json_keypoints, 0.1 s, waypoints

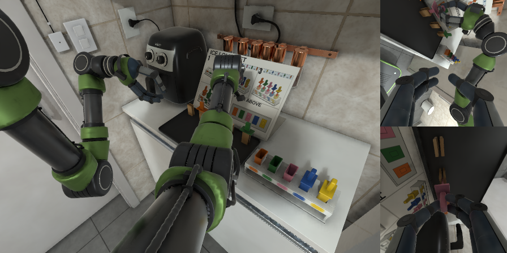R 617 316 1057, -10 41 -90, -98 -22 0, 6, tips 0 -12 145, 12 11 146, -12 11 146. L 384 309 1203, 51 -62 -60, 43 -43 80, 17, tips 0 18 145, 12 -17 147, -12 -17 147. Base. Camera 218 -169 1489, 36 66 -66, 83 -54 -9
{"right": {"points": [629.0, 266.5, 1165.5, 629.9, 319.1, 1056.9, 604.8, 313.4, 1057.0], "thumb": [0.0, -11.7, 144.6], "index": [11.5, 11.0, 146.4], "middle": [-11.5, 11.2, 146.3]}, "left": {"points": [323.3, 383.1, 1275.6, 392.0, 301.0, 1218.2, 376.1, 316.9, 1188.5], "thumb": [0.0, 17.6, 145.4], "index": [11.5, -16.8, 146.7], "middle": [-11.5, -16.8, 146.7]}, "base": [0.0, 0.0, 0.000]}

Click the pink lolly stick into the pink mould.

{"right": {"points": [628.0, 246.8, 1214.5, 629.1, 295.3, 1104.2, 609.3, 292.6, 1104.7], "thumb": [0.0, 9.5, 133.8], "index": [11.5, -6.1, 138.5], "middle": [-11.5, -6.0, 138.3]}, "left": {"points": [322.3, 382.8, 1275.4, 391.4, 300.9, 1218.4, 375.9, 316.9, 1188.6], "thumb": [0.0, 17.7, 145.4], "index": [11.5, -16.1, 146.7], "middle": [-11.5, -16.9, 146.7]}, "base": [-0.4, 1.0, 0.000]}
